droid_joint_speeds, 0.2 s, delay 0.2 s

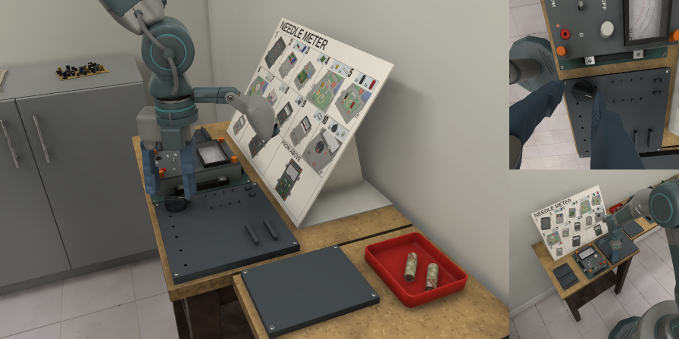R joints 21 36 111 0 33 106, 509 -182 38, 0 0 -100, 80 -61 0, 48. Torso joints 162. Base. Camera 282 -766 431, 46 73 -50, 84 -55 -3

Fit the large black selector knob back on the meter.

[-0.01, 0.08, 0.00, -0.04, -0.07, 0.06, 0.47, 0.000, 0.000, 0.000, 0.00]
